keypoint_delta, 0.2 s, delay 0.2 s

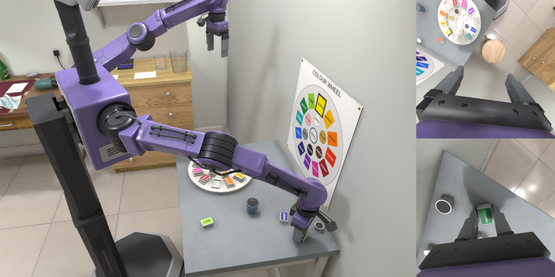R 295 843 588, 0 100 0, -66 0 -75, 36. L 28 396 1187, 0 100 0, -55 0 84, 94. Base. Camera 864, -2 59 81, 100 3 0

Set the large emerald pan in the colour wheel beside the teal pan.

R500487501492501491508501509 L500500500 B500500500
